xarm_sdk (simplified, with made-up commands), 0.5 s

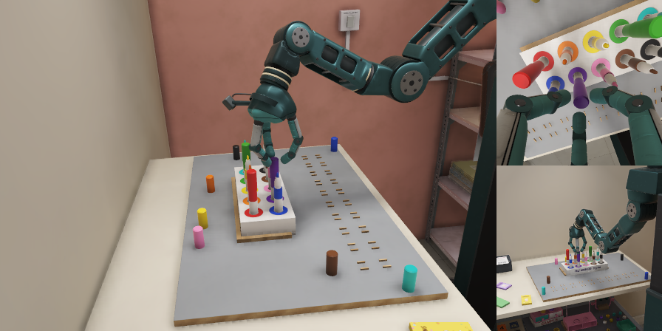R 619 -74 162, -3 -4 -100, -93 -38 5, 28, tips 0 -21 151, 21 12 152, -19 11 151. Camera 947 638 498, -32 -85 -41, -93 38 -6
arm.set_servo_cartesian([618.7, -73.6, 162.1, 177.3, -1.5, -67.8])
arm.set_gripper_position(161)
arm.move_thumb(0.0, -20.9, 151.1)
arm.move_index(20.8, 12.0, 151.8)
arm.move_middle(-19.0, 11.0, 151.3)

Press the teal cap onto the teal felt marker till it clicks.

arm.set_servo_cartesian([567.4, 25.6, 171.8, 174.4, -2.8, -58.6])
arm.set_gripper_position(184)
arm.move_thumb(0.0, -23.9, 152.1)
arm.move_index(20.8, 11.9, 152.4)
arm.move_middle(-20.7, 12.1, 151.5)
